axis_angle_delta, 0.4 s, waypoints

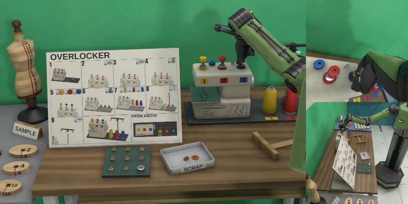R 540 -583 217, 0 0 -100, 14 -99 0, 9, tips 18 29 107, 18 63 109, 7 44 66, -10 41 58. Base. Camera -72 757 856, 54 -69 -48, -80 -60 -3

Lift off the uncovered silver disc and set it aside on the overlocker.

position: 0.1 0.4 2.9; rotation: 0.22 0.03 0.98 0.8; gripper: 0.0; thumb: 0.0 0.3 -0.2; index: 0.1 -0.6 -0.2; middle: 0.0 0.1 -0.2; ring: 0.0 0.0 0.0
base: 0.0 0.0 0.0
